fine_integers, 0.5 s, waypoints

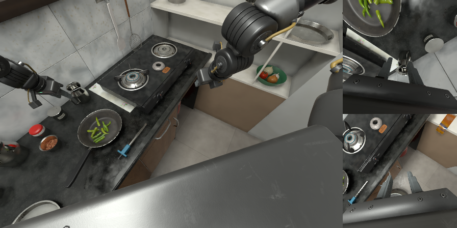R 469 -265 275, 50 1 -87, 1 -100 0, 40. L 660 351 185, 32 -11 -94, 32 95 0, 40. Base. Head -17 58. Camera 116 -20 680, 51 -16 -85, -29 -96 0
46881,-26533,27510,-30302,-106,-8132,3992,66050,35123,18542,4561,27610,-783,4032,0,0,0,-2968,10126

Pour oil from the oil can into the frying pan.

46882,-26538,27506,-30302,-106,-8129,3992,69865,38468,15270,4576,27552,-777,4032,-6,0,-1,-2968,10125
